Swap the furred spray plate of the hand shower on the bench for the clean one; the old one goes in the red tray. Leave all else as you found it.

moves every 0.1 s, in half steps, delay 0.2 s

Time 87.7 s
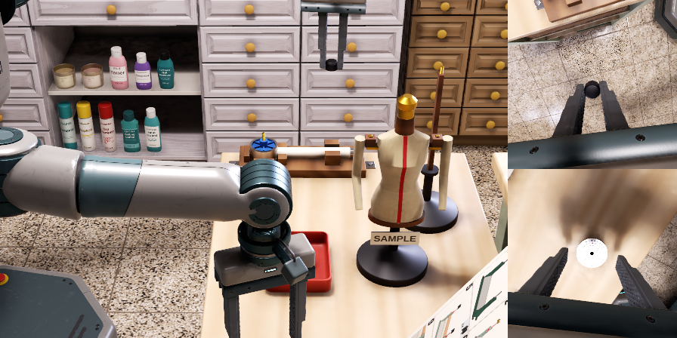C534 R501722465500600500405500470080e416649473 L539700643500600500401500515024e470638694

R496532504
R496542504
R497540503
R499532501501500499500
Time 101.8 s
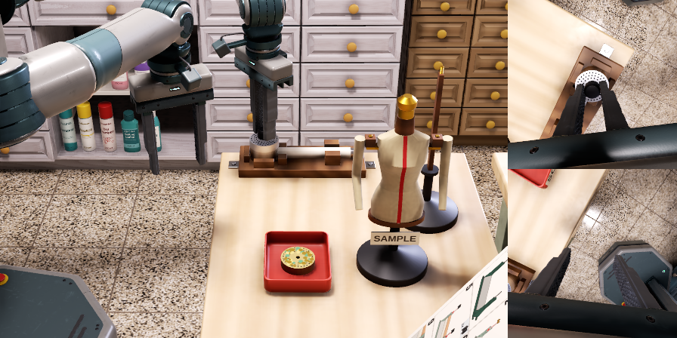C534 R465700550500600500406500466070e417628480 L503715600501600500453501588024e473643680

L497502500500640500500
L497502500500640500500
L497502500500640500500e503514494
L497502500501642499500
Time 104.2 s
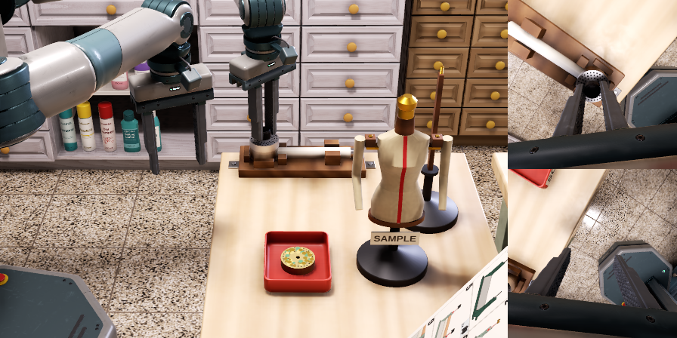C534 R465700550500600500406500466070e417628480 L503715600500600500425500434024e474651680

L497502500500500500510
L497502500500500500509
hold
hold
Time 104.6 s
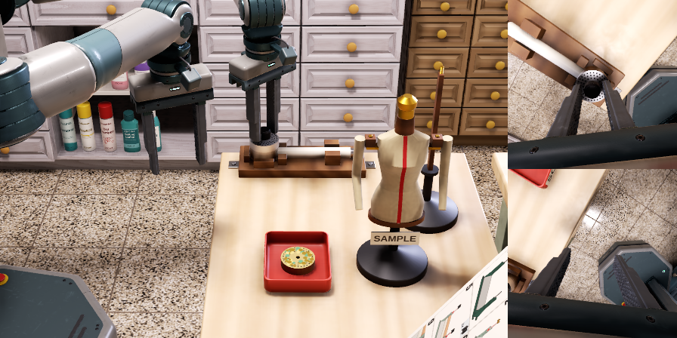C534 R465700550500600500406500466070e417628480 L503715600501600500424501435034e474651680

L499496501499476501500
L499496501500430500500e500498497
L499498501500390500500
L499498499500368500500e500492494
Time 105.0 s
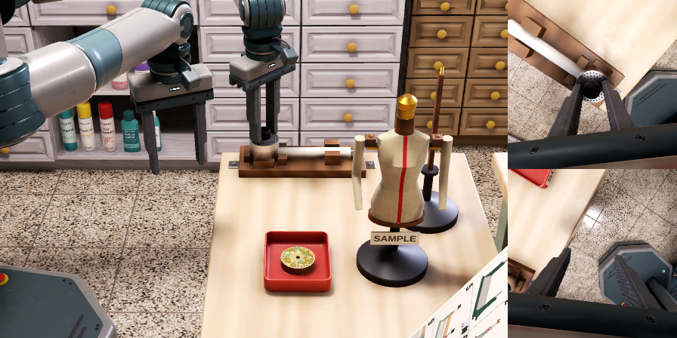C534 R465700550500600500406500466070e417628480 L503715600500600500429500429033e474651680

L497498500500362500500
L499498501500360500500
L499498501500360500500
L499498501500360500500e500494497
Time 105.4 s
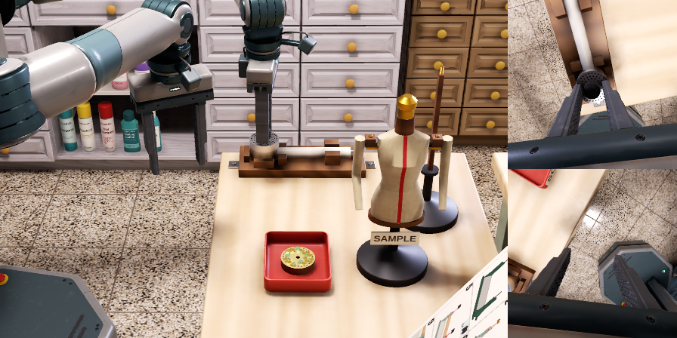C534 R465700550500600500406500466070e417628480 L503715600500600500498500400033e474650680

L499498501500360500500
L497496500500360500500
L497498500501360499500
L497498500500360500500e501494493
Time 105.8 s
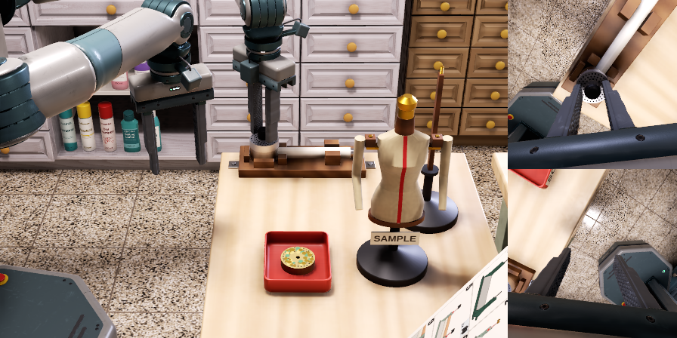C534 R465700550500600500406500466070e417628480 L503715600500600500572500431033e474649680

L499498501500360500500
L499498501500360500500
L499498501500360500500e500492494
L497498500500360500500
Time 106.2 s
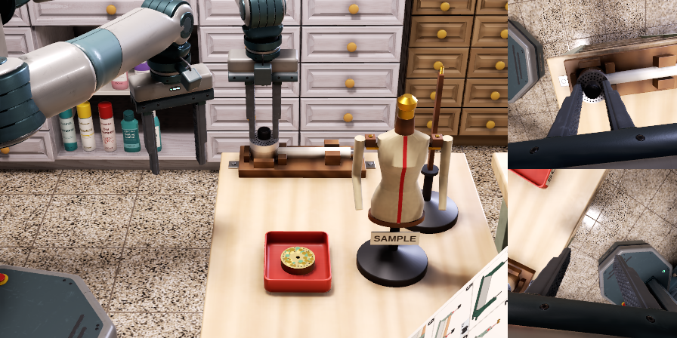C534 R465700550500600500406500466070e417628480 L503715600500600500600500507033e474648680

L497496500500360500500
L497498500500360500500
L499498501500360500500e500490494
L499498501500360500500
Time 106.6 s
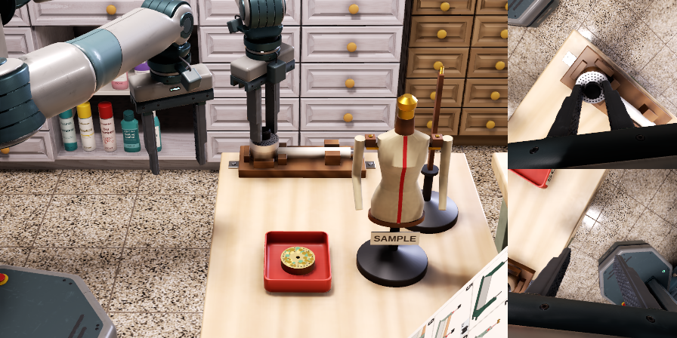C534 R465700550500600500406500466070e417628480 L503715600500600500562500579033e474646680

L499496501500360500500
L497498500500360500500
L497498500500360500500e500492494
L497498500500360500500
